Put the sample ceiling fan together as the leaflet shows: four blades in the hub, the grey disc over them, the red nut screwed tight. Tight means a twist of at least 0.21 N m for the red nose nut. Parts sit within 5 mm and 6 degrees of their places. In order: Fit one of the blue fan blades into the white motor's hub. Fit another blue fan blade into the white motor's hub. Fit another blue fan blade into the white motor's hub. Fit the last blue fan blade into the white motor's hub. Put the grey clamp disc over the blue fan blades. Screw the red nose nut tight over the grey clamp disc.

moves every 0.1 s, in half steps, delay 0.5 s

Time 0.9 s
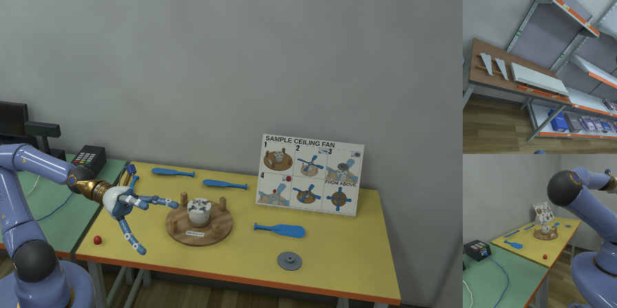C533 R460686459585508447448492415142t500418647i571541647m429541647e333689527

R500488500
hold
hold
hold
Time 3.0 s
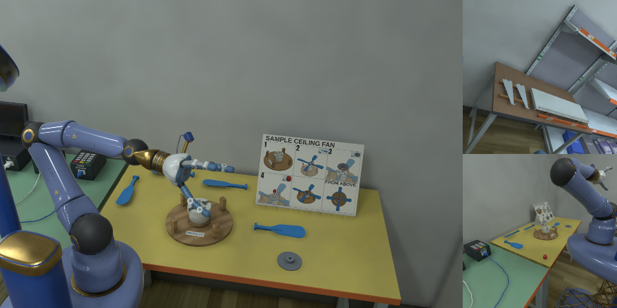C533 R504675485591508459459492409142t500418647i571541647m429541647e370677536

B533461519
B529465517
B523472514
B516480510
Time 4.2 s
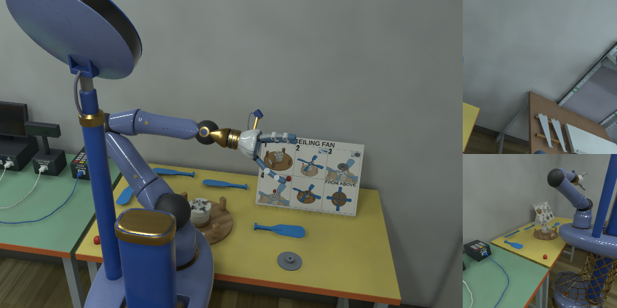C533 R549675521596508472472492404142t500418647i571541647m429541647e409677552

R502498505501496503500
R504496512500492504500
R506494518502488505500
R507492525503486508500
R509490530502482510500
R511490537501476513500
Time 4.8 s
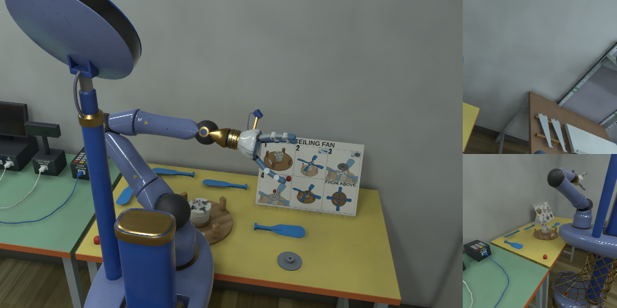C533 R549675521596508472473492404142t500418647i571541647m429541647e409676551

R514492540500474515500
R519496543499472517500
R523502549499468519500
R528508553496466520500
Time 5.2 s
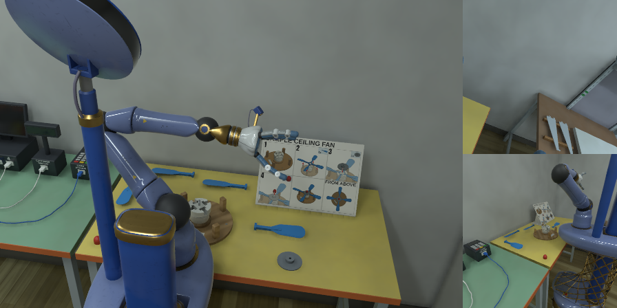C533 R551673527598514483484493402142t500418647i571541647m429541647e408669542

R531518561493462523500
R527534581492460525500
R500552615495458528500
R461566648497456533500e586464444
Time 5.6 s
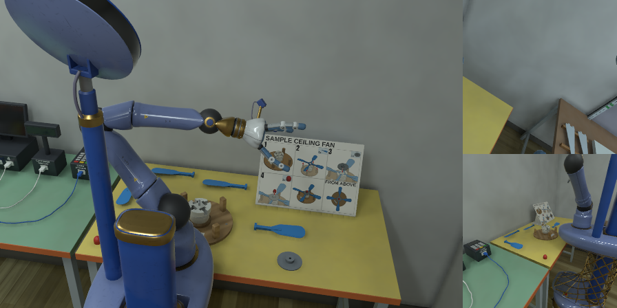C533 R554673537596527504507491401142t500418647i571541647m429541647e413655523

R425576666496454535500e590468455
R399582666494452536500e591474473
R376584659489452537500e591480494
R353584647486452535500e588484512
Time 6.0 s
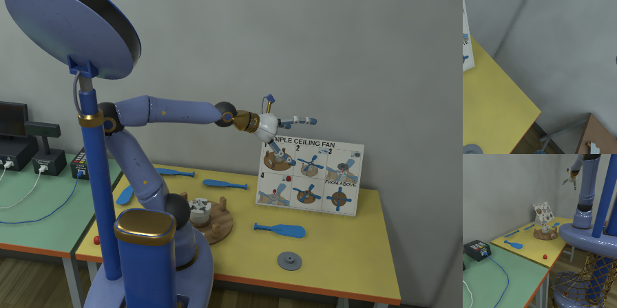C533 R558681556584545528536491407142t500418647i571541647m429541647e431643506

R331586632482452534500e581488529
R321584610481454531500e570494546
R322574602483458530500
R347554599492466525500
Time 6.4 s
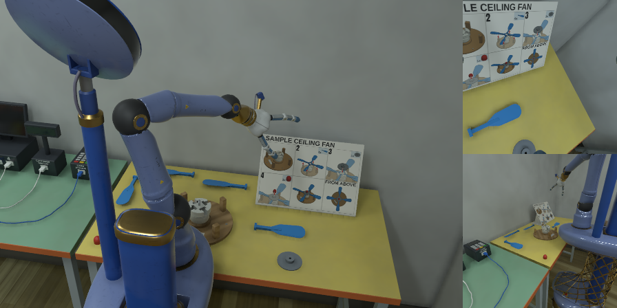C533 R541696587560564547563498422142t500418647i571541647m429541647e450637501

R358546597499472523500e531512582
R358546588500476522500e512516585
R353550578497476518500e493520586
R354552565497478514500e479524582
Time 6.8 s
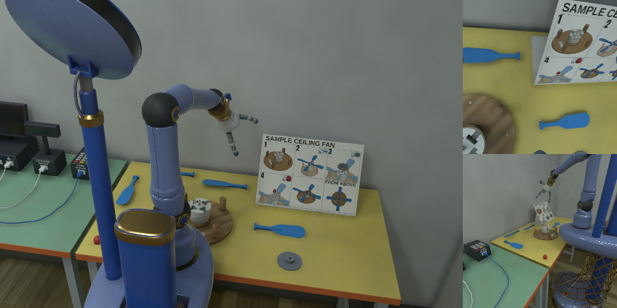C533 R504715614527582551585506447142t500418647i571541647m429541647e465636511

R356552549497480512500e470526572
R360554535498482510500e461528564
R366552525497482507500e453530556
R377548514498484506500e451528545
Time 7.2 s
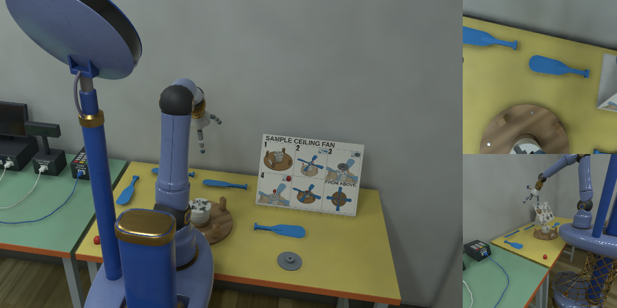C533 R472726634504586551592517464142t500418647i571541647m429541647e468640531

R389544506498486504500e452526537
R402540501499488502500e454524528
R416534498499490502500e459522522
R431528495499492502500e465518516
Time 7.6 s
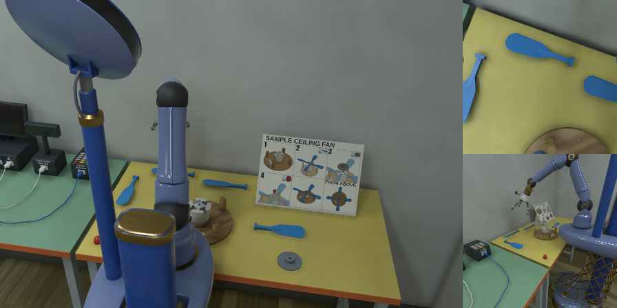C533 R438740645489588546595523479142t500418647i571541647m429541647e460646545

R447522493500492500500e472514510
R465516496500494500500e480510507
R481508499e490506504
R492502499
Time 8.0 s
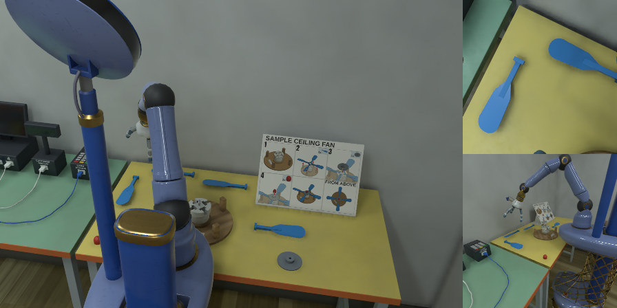C533 R416749645484589543596523487142t500418647i571541647m429541647e449652552

hold
hold
hold
R487502510t500503500i498499500m502499500
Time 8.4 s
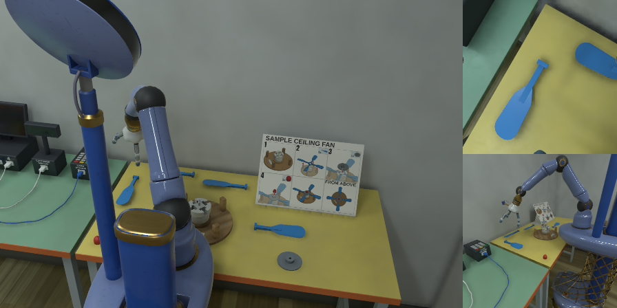C533 R407753644483589542597523491142t500418647i571541647m429541647e444654554

R478508521499500502500t500508500i493496500m507496500
R492536525496500498500t500512500i490494500m510494500
R512568522491500496500t500511500i490495500m509495500
R514596512474500489500t500508500i491495500m509495500
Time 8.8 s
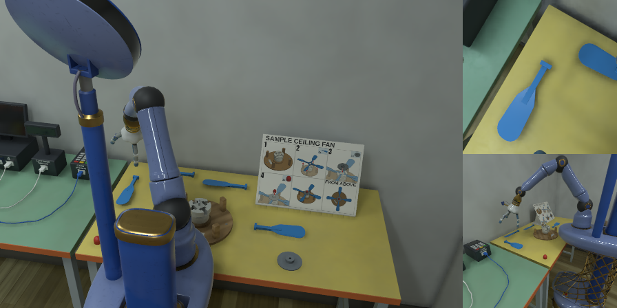C533 R407753645483589542597523491142t500418647i571541647m429541647e444654554

R504608500457500482500t500506500i491495500m509495500
R497612497452500480500t500505500i491494500m509495500
R495604496456500482500t500505500i491494500m509495500
R496584494470500488500t500506500i491494500m509495500
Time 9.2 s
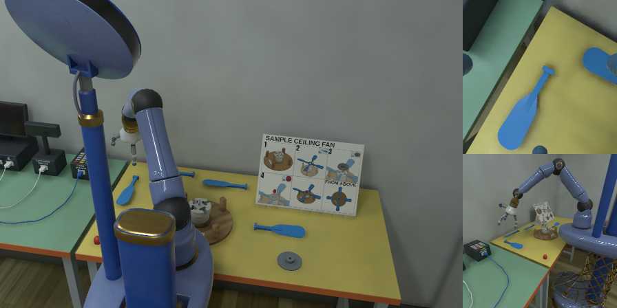C533 R405761649484591538597522490124t500430647i561535647m439535647e442661561

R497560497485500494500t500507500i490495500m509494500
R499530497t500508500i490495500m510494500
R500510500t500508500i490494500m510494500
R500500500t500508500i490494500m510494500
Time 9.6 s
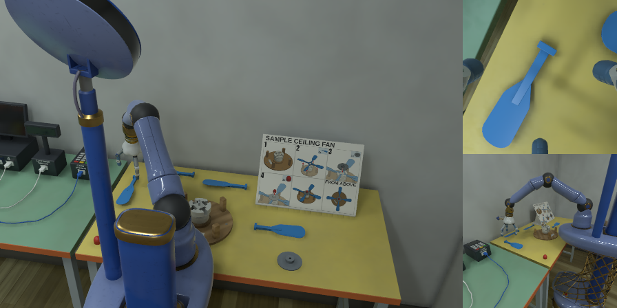C533 R406785648497600506599504486103t500437647i550529647m449529647e435685576

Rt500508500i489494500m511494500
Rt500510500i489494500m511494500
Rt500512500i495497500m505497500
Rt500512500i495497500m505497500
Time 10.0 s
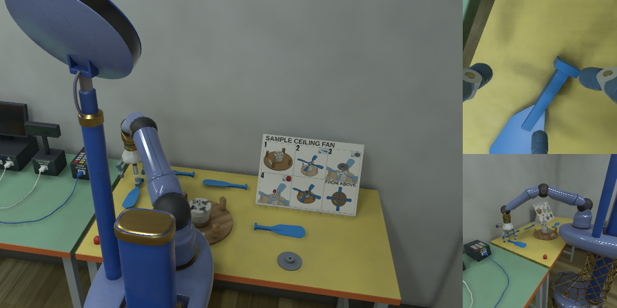C533 R406793647500600499599500486080t500447647i539523647m461523647e433694580

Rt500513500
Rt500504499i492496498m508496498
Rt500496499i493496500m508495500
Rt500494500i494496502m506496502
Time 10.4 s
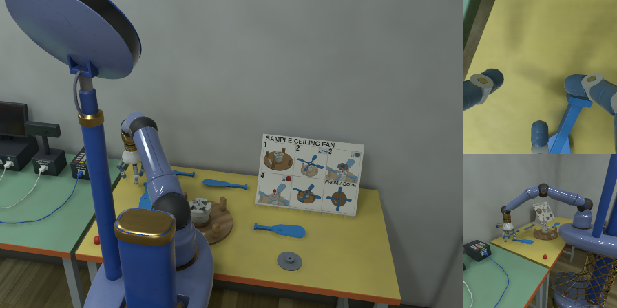C533 R406793647500600500599500486054t500458647i527516647m472516647e433694580

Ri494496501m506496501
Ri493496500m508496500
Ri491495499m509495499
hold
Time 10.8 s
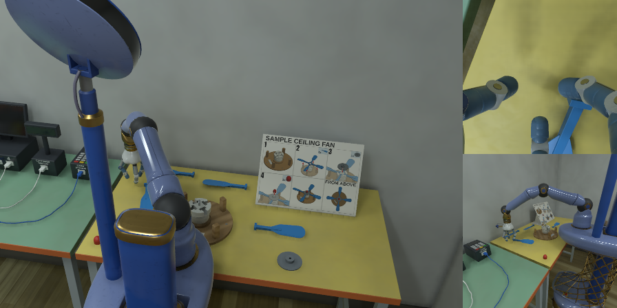C533 R406793647500600500599500486039t500465646i520512647m479512647e433694580

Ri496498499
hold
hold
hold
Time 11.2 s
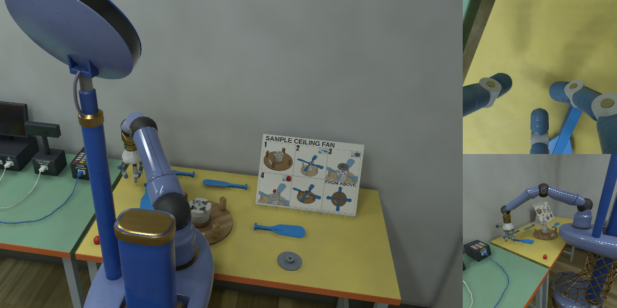C533 R406793647500600500599500486030t500463647i514508648m486508648e433694580

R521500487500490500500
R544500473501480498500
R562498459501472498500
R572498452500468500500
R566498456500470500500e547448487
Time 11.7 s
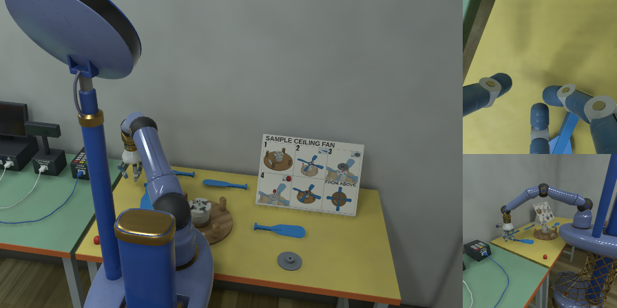C533 R406793647500600500599500486024t500463647i510506647m490506647e433694580

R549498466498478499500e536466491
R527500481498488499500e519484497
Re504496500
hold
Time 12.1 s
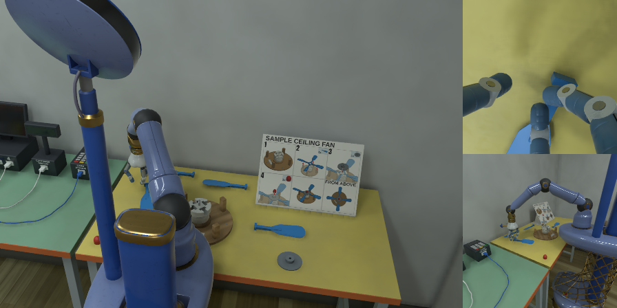C533 R420793638500600501600500508024t500463647i510506647m490506647e440682577

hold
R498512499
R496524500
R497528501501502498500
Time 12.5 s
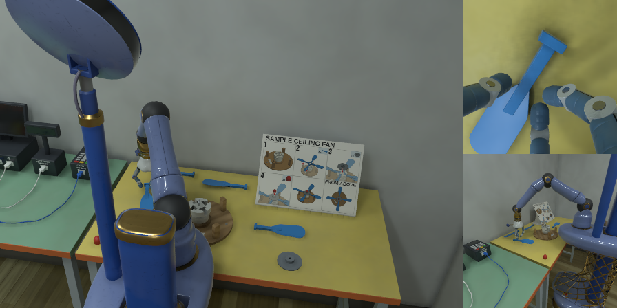C533 R425793634500600500599500516024t500463647i510506647m490506647e445677576

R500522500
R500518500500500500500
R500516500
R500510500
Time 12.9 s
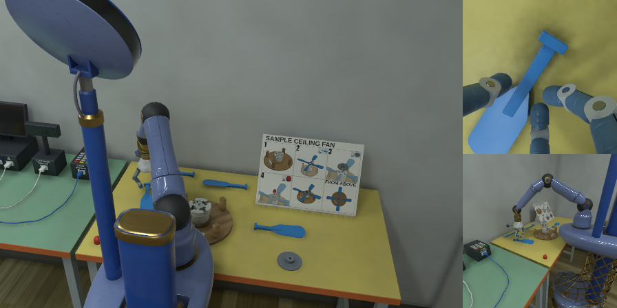C533 R424796634500600500599500515024t500463647i510506647m490506647e444679577

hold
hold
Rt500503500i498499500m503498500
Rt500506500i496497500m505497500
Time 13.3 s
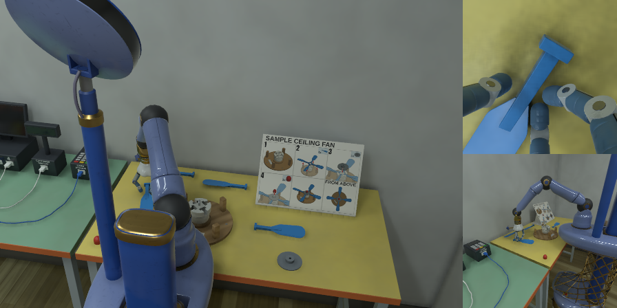C533 R424800634501600500599499515024t500463647i510506647m490506647e443682578

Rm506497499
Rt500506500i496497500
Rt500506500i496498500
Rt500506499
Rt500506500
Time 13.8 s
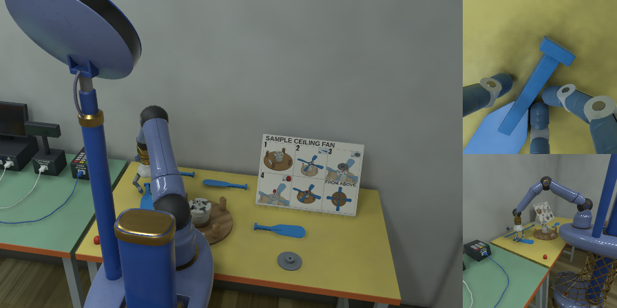C533 R424800634501600500599499515020t500465647i509505647m492504647e443682578

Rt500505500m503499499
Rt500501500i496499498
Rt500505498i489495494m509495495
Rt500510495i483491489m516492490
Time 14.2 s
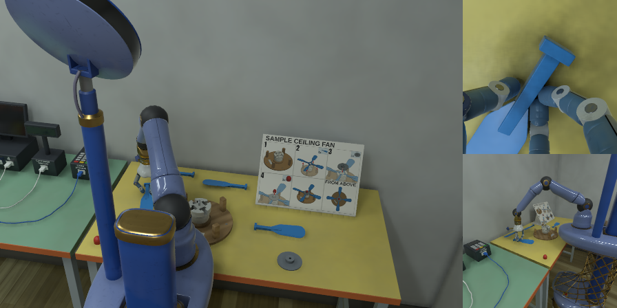C533 R424800634501600500599499515012t500473647i507503648m494503647e443682578

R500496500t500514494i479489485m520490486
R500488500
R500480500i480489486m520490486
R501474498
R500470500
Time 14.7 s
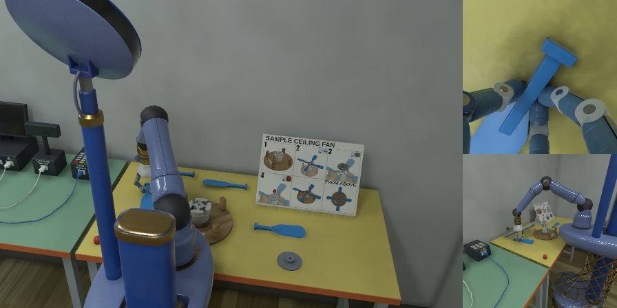C533 R424800634501600500599499515009t500476647i506502648m494502647e443682578

R500468500
R500472500
R501480498
R500488500
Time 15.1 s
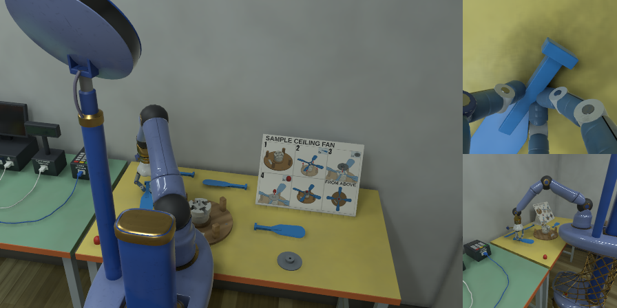C533 R424797634501600500599499515007t500477646i505502647m494502647e444680577

hold
hold
hold
R497476497504492502500
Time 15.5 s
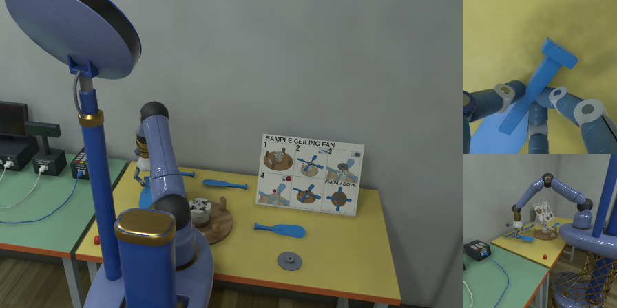C533 R424791634501600500599499515007t500477646i505502647m494501647e444676575

R493450491512482503500
R490432483526474506500
R490422476535468510500
R502418475542464509500
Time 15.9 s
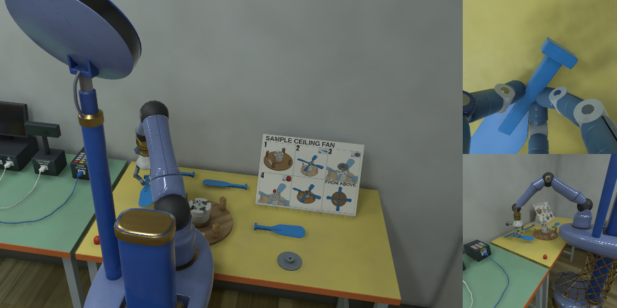C533 R424790634501600500599499515007t500477646i505502647m494501647e444676575

R515416474544458503500
R539418475534452492500
R562426480521448481500
R582442484511446472500
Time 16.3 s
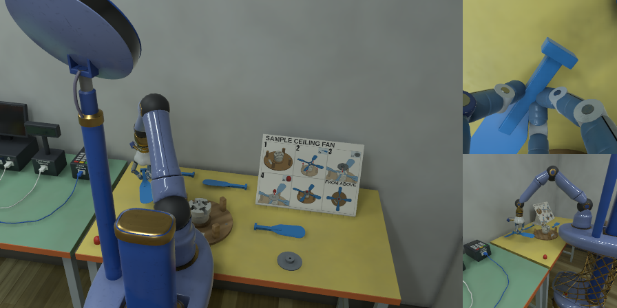C533 R422777632495598517595500533007t500477646i505502647m494501647e448661564

R592458486507446466500
R598476488504446465500
R600488487502444464500e549490477
R601498485502446464500e545494480
